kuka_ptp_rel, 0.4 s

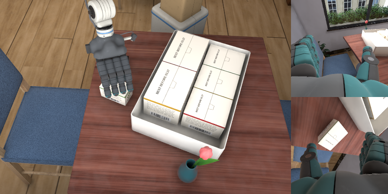R joints -32 74 89 68 -41 15, 283 -709 137, 29 -17 -94, 89 -31 33, 156, tips 0 -96 181, 43 92 184, 14 92 184, -14 92 184, -43 92 184. L joints 27 25 56 111 -62 -8, 686 200 285, 55 -83 -10, -83 -55 -8, 156, tips 0 97 180, 43 -93 183, 14 -93 183, -14 -93 183, -43 -93 183. Torso joints 649. Camera 843 -1042 952, -41 38 -83, 66 75 1

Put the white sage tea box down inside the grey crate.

R: PTP_REL {A1 0.01, A2 -2.35, A3 4.88, A4 -17.91, A5 -2.57, A6 -12.42}
R: GRIP(156.2)
